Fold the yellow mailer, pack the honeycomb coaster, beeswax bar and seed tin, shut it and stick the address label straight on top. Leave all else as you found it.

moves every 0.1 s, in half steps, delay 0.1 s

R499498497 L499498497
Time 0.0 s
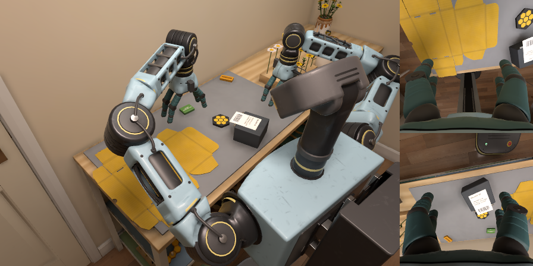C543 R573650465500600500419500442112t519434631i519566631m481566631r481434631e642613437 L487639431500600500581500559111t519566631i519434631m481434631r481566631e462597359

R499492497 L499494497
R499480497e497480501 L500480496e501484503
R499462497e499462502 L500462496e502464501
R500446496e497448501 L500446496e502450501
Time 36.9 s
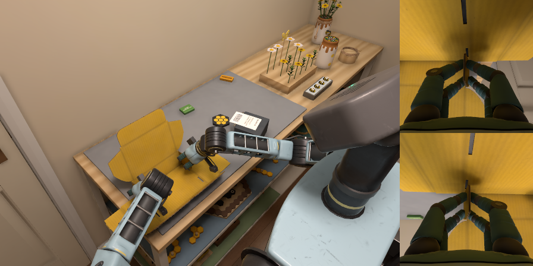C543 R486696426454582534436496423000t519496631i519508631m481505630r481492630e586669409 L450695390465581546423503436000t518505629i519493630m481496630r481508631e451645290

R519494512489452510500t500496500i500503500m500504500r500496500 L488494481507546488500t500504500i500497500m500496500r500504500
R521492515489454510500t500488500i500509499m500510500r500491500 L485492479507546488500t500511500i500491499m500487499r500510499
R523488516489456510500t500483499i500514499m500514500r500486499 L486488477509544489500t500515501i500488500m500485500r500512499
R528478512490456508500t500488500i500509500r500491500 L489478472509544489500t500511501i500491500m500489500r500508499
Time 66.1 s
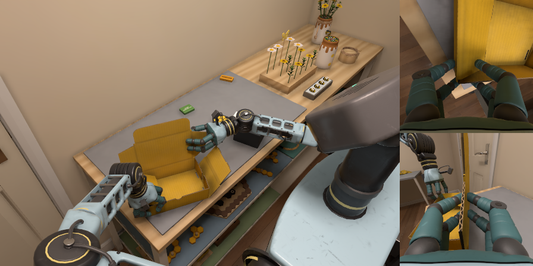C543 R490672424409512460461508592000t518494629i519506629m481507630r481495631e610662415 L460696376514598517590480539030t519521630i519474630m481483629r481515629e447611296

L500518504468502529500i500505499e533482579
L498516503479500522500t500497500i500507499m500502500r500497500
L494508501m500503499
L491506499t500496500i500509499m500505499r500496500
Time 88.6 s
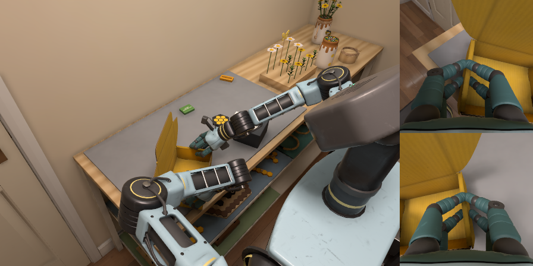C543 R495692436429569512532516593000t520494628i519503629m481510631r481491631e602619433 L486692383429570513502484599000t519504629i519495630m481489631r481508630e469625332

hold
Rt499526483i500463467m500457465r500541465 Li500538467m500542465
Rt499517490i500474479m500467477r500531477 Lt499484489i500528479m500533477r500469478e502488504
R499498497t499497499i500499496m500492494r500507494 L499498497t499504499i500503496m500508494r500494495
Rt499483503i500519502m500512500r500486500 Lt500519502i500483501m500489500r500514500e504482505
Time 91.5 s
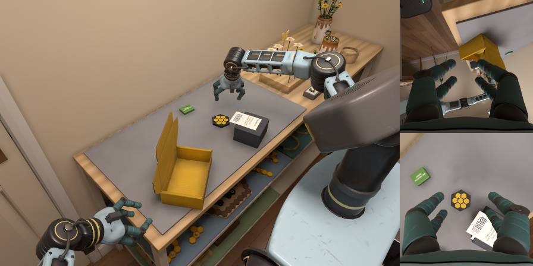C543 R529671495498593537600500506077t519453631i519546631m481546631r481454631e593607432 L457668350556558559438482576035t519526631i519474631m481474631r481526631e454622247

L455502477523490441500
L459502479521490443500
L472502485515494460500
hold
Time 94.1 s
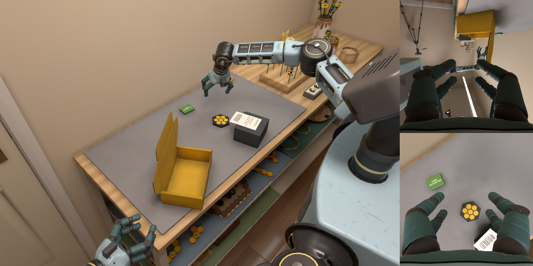C543 R515671505490593536597500526077t519453631i519546631m481546631r481454631e590607456 L464668342554517582417500555035t519526631i519474631m481474631r481526631e488629251

B497433562
B497434561
B497436558
B497441554
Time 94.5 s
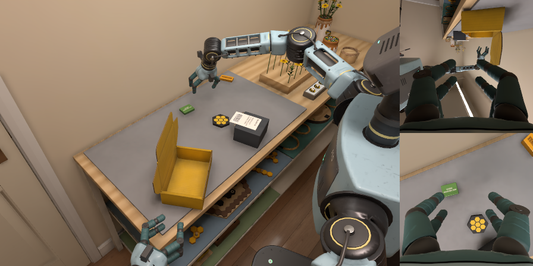C543 R501671512484593534590500543077t519453631i519546631m481546631r481454631e583607478 L481668343538517591408500539035t519526631i519474631m481474631r481526631e522629258

B497446549
B497453543
B497461536
B497471527
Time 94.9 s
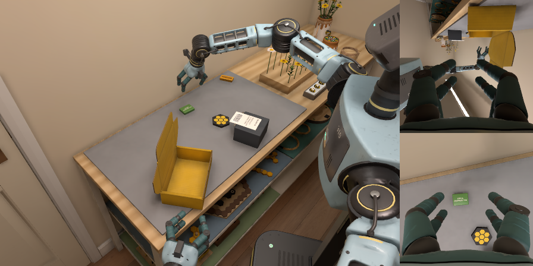C543 R488671517479593531582500557077t519453631i519546631m481546631r481454631e575607495 L494668347524517596403500524035t519526631i519474631m481474631r481526631e547629268

B498481518
B499491509
hold
hold
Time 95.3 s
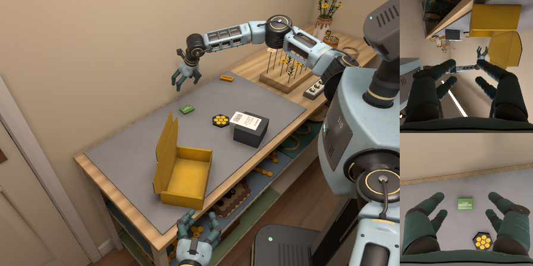C543 R483671518477593530579500561077t519453631i519546631m481546631r481454631e571607501 L499668348518517597402500518035t519526631i519474631m481474631r481526631e557629273

hold
hold
hold
R503534499
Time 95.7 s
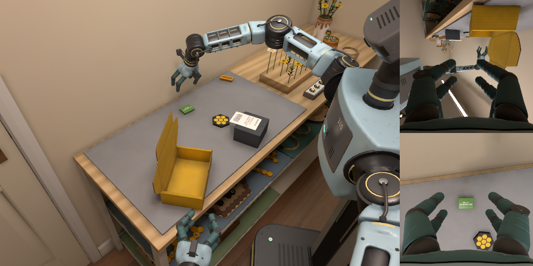C543 R483671517477593530579500561077t519453631i519546631m481546631r481454631e571607501 L499668347518517597402500518035t519526631i519474631m481474631r481526631e557629273

R502570497
R500596496
R499600497
R501598498
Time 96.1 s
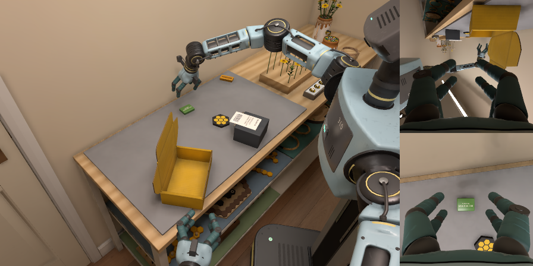C543 R482681517477593530579500561077t519453631i519546631m481546631r481454631e570611501 L499668348518517597402500518035t519526631i519474631m481474631r481526631e557629273

R502594497499498502500
R504578498
R502558497
R503534499
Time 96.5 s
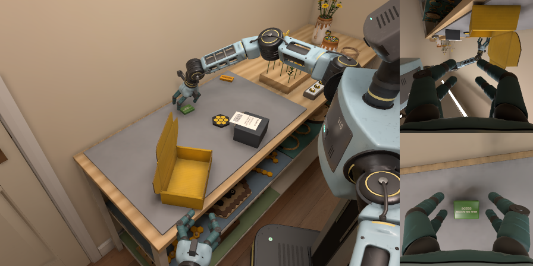C543 R482698516477593529579500562077t519453631i519546631m481546631r481454631e567618499 L499668348518517597402500518035t519526631i519474631m481474631r481526631e557629273

hold
hold
Rt500505500i500494500m500494500r500506500
Rt500511500i500488500m500488500r500512500
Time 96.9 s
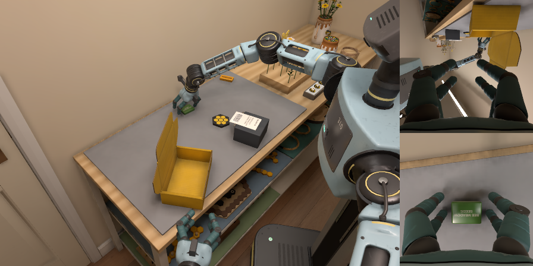C543 R482702516477593529578500562077t519453631i519546631m481546631r481454631e566621498 L499668348518517597402500518035t519526631i519474631m481474631r481526631e557629273

Rt500511500i500488500m500488500r500512500
Rt500500499i500498500m500499500r500501500
Rt500509499i500485498m500486498r500514498
Rt500520496i500469492m500468492r500532492
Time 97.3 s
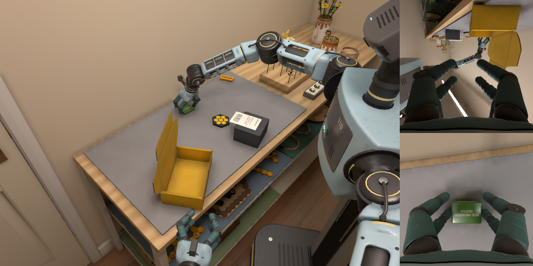C543 R482702516477593529578500562057t519463631i519536631m481537631r481463631e566621498 L499668348518517597402500518035t519526631i519474631m481474631r481526631e557629273

Rt500532491i500455481m500453481r500547481
Rt500497501i500508502m500497500r500503500
Rm500497500r500503500
Rm500496500
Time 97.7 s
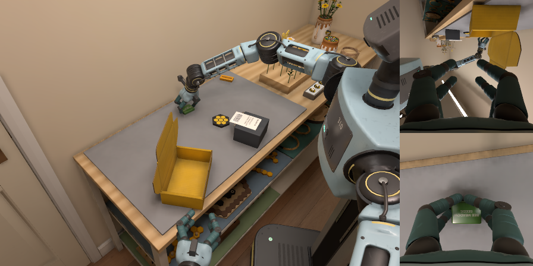C543 R482702516477593529578500562003t519485627i519505623m481535631r481465631e566621498 L499668348518517597402500518035t519526631i519474631m481474631r481526631e557629273

Rt500493501r500505500
Ri500505500m500494499r500506499
Rm500493500r500507500
Rm500492499r500508499
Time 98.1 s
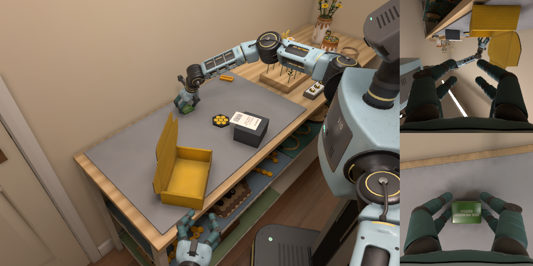C543 R482702516477593529578500562048t519468631i519532631m481536631r481464631e566621498 L499668348518517597402500518035t519526631i519474631m481474631r481526631e557629273

hold
Rm500491499r500509499
Rm500490499r500510499
hold
Rm500489499r500511499
Rm500488499r500512499
R501494498r500512498
R503474492m500487498r500513498
R508452479500496500500
R520444442500488500500m500486498r500514498
R532450402500480500500m500485498e524452518
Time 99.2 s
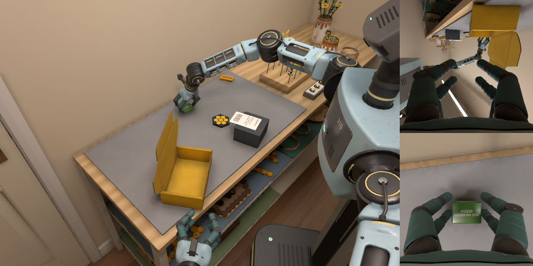C543 R482699515476593529578500563048t519468631i519532631m481536631r481464631e567618499 L499668348518517597402500518035t519526631i519474631m481474631r481526631e557629273

R541456373500474500500r500515498
R543460362498472499500m500484497
R544462358498472499500r500516497
R544462358498472499500m500483497
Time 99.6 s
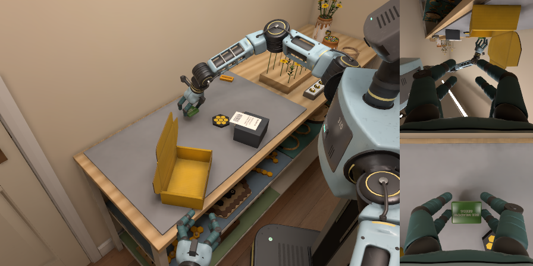C543 R488690495472592526569500573048t519468631i519532631m481536631r481465631e572610502 L499668348518517597402500518035t519526631i519474631m481474631r481526631e557629273

R545462359498472499500m500483497r500517497
R544462358498472499500m500482497
R544462358499470497500r500518497e475470473
R544464358499470497500m500481497e467470463
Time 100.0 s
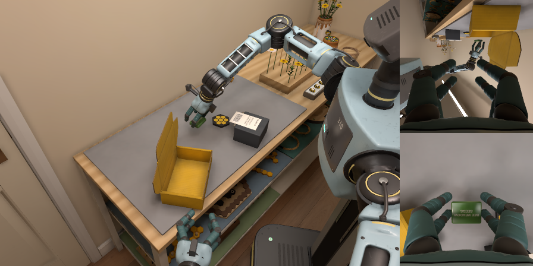C543 R495684470468592521555500583048t519468631i519532631m481535631r481465631e571606501 L499668348518517597402500518035t519526631i519474631m481474631r481526631e557629273

R537468358498470499500r500519496e460472454
R526476360498472499500m500480496r500520496
R503488363498472499500
R481504364498470499500m500479496r500521496
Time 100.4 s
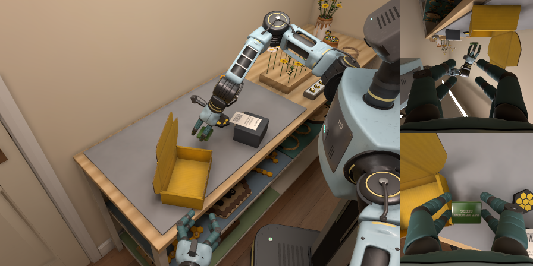C543 R501678445465593515540500592048t519468631i519532631m481535631r481465631e565601494 L499668348518517597402500518035t519526631i519474631m481474631r481526631e557629273

R459520366500470500500
R448528376499472502500m500478496
R461522415497480501500r500522495
R481510458m500477495
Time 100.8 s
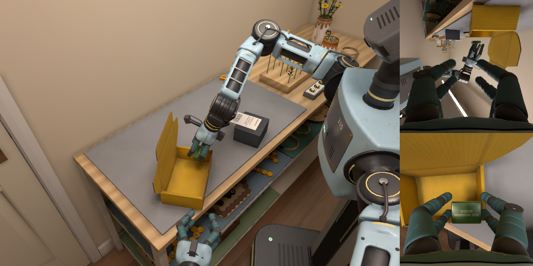C543 R495680421464593510523499597048t519468631i519532631m481535631r481465631e553603478 L499668347518517597402500518035t519526631i519474631m481474631r481526631e557629273

Rr500523495
Rm500476495
R502498501r500524495
Rm500475494r500524494
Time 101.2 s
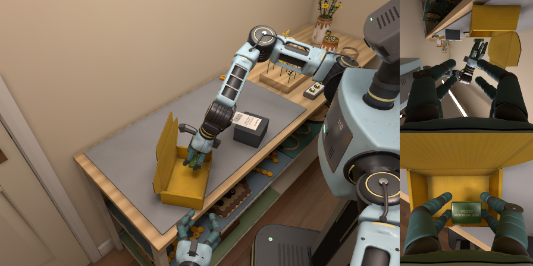C543 R493682416464593507519500598048t519468631i519532631m481535631r481465631e551605474 L499668348518517597402500518035t519526631i519474631m481474631r481526631e557629273

R501504498r500525494
R502530501m500474494
R502558504r500526494e490524486
R504578505m500473494
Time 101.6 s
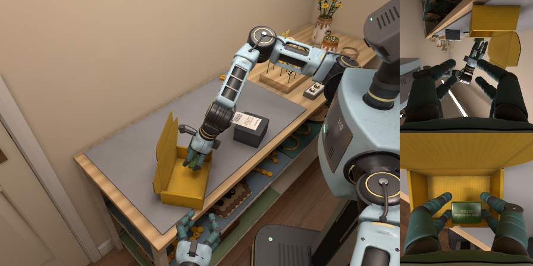C543 R492683415463593507519500598048t519468631i519532631m481535631r481465631e550606474 L499668347518517597402500518035t519526631i519474631m481474631r481526631e557629273

R502580504
R503570502m500473493r500527493
R503554502t500493500i500507500m500479495r500521495
R504532500t500488500i500512500m500484497r500515497
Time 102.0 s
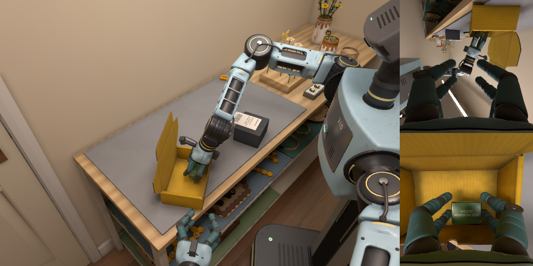C543 R492697416464593507519500598048t519468631i519532631m481535631r481465631e548612471 L499668347518517597402500518035t519526631i519474631m481474631r481526631e557629273

Rm500486498r500513498
R503502502m500488498r500512498
Rm500489499r500511499
Rm500491499r500509499
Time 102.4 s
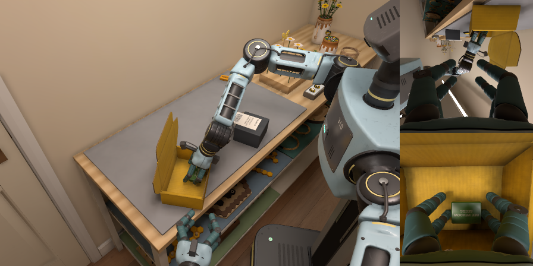C543 R493701416463593507519500598070t519456631i519543631m481535631r481464631e548615471 L499668347518517597402500518035t519526631i519474631m481474631r481526631e557628273

Rm500493499r500508499
Rm500494499r500506499
Rm500496499r500505499
Rm500497500r500503500
Rm500498500r500502500
Rm500499500r500501500
Rm500501500r500499500
Rm500502500r500498500
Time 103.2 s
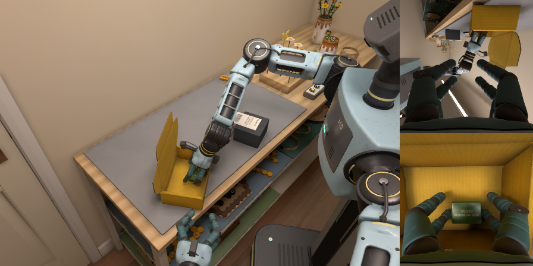C543 R493701416463593507519500598072t519456631i519544631m481537631r481463631e548615471 L499668347518517597402500518035t519526631i519474631m481474631r481526631e557629273

Rm500503500r500497500
Rm500505500r500495500
Rm500505500r500495500
Rm500504500r500496500
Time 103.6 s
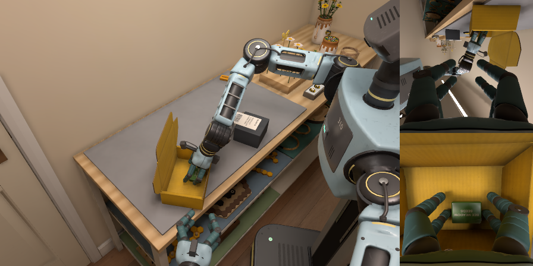C543 R493701416463593507519500598072t519456631i519544631m481541631r481460631e548615471 L499668347518517597402500518035t519526631i519474631m481474631r481526631e557629273

Rr500497500
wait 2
R502462501
R502424504t500494500i500506500m500507500r500494500
R506404513502502501500t500493500i500508500m500508500r500492500
